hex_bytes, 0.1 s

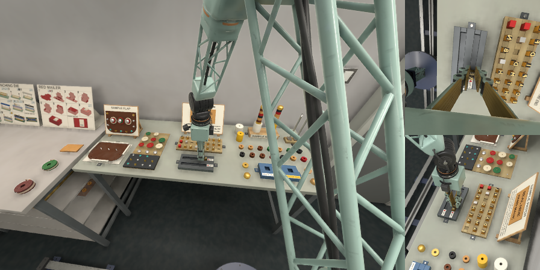R -7 608 534, 0 100 0, 11 0 99, 16. Camera 660, 0 65 76, 100 0 0

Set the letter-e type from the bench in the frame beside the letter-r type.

800800800800800800EC1
